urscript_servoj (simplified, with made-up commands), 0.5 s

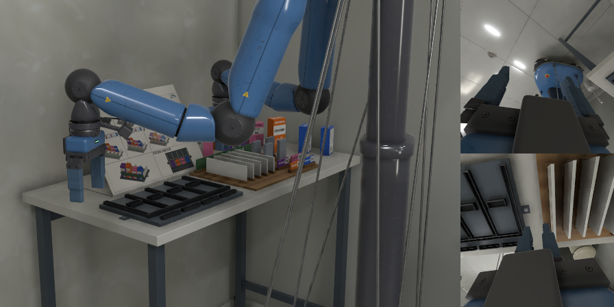R joints 26 -3 107 0 -103 -5, 380 -361 117, 1 1 -100, -36 -93 -1, 20. L joints 15 13 97 0 -110 -15, 494 328 176, 0 0 -100, 0 -100 0, 94. Torso joints 832. Base. Camera -177 1686 640, 24 -94 -25, -97 -25 0
right: servoj([0.4549, -0.0609, 1.8622, 0.0078, -1.7979, -0.0831])
right: rq_move(200)
left: servoj([0.2645, 0.2280, 1.6987, 0.0004, -1.9235, -0.2643])
left: rq_move(0)
set_torso([0.832])
set_base([0.000, 0.000, 0.0000])

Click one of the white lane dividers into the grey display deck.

right: servoj([0.5644, -0.0586, 1.7446, -0.0023, -1.6794, -0.1446])
left: servoj([0.2645, 0.2275, 1.6996, -0.0002, -1.9236, -0.2644])
set_base([0.000, 0.000, 0.0004])
